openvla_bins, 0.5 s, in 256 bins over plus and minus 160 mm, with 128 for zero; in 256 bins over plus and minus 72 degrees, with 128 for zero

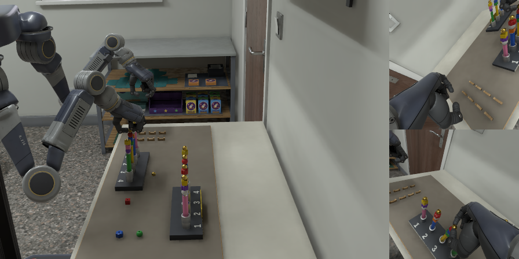R -199 11 1359, -6 80 59, 94 -16 32, 2, tips 17 33 106, 19 57 108, 7 44 67, -10 42 60, -22 40 54. L -200 -122 1680, 2 92 39, -93 -13 35, 14, tips 17 -27 107, 17 -67 107, 7 -43 74, -10 -40 66, -22 -39 60. Base. Camera 1462, -3 -92 -39

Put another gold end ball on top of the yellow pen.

128 128 128 128 128 128 36 129 121 129 127 137 128 128 127 131 128 128 130 127 128 130 128 128 128 128 128 128 38 128 128 128 128 128 128 128 128 128 128 128 128 128 128 128 128 128 128
